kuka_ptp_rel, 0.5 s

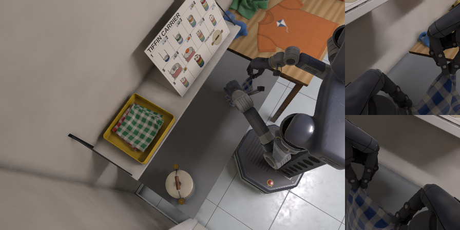R joints -28 -20 17 130 13 -66 12, 363 -110 211, 8 27 -96, 99 11 11, 0, tips 14 38 125, 26 46 124, 6 50 125, -10 43 56, -22 42 51. L joints -23 0 3 117 18 -75 -4, 390 6 212, -2 -25 -97, -86 50 -11, 0, tips 15 -37 126, 23 -51 126, 9 -52 125, -10 -43 56, -22 -42 51. Torso joints 722. Base. Camera 205 588 1484, 29 -21 -93, -82 -56 -13

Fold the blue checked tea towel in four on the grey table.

R: PTP_REL {A1 0.95, A2 8.82, A3 7.74, A4 -4.88, A5 12.82, A6 -6.76, A7 -15.77}
R: GRIP(0.1)
L: PTP_REL {A1 -1.85, A2 -2.80, A3 -2.33, A4 3.53, A5 -10.40, A6 3.45, A7 12.81}
L: SET_thumb({thumb_x -0.6, thumb_y -1.1, thumb_z -0.2})
L: SET_middle({middle_x -1.0, middle_y 1.2, middle_z -0.2})
